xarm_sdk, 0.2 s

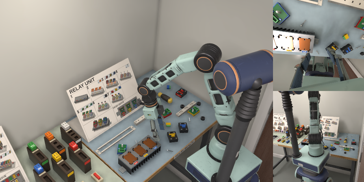R 321 131 102, -27 -15 -95, 50 -86 0, 70. Base. Camera -496 985 1382, 58 -49 -65, -62 -78 4
arm.set_servo_cartesian([321.2, 131.4, 101.6, -179.7, 17.9, 30.3])
arm.set_gripper_position(429)
base.move(0.0, 0.0, 0.0)

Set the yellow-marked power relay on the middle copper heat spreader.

arm.set_servo_cartesian([319.3, 87.5, 95.7, -179.8, 16.2, 48.5])
